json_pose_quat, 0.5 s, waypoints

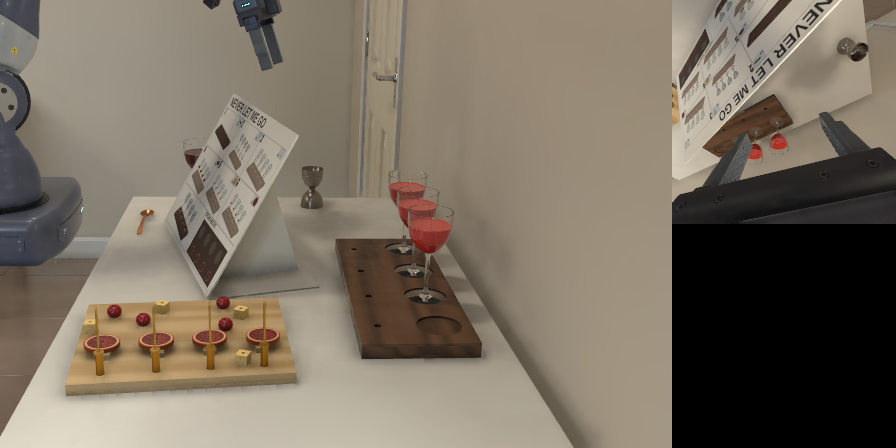R 513 207 1168, 31 -6 -95, 22 98 1, 88. Base. Camera 500 -1331 1348, 9 95 -31, 100 -8 3
{"arm": {"position": [0.513, 0.207, 1.168], "rotation": [0.161, 0.109, 0.981, -0.015], "gripper": 0.088}, "base": [0.000, 0.000, 0.000]}

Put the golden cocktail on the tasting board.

{"arm": {"position": [0.408, 0.358, 1.112], "rotation": [0.158, -0.040, 0.987, 0.010]}}
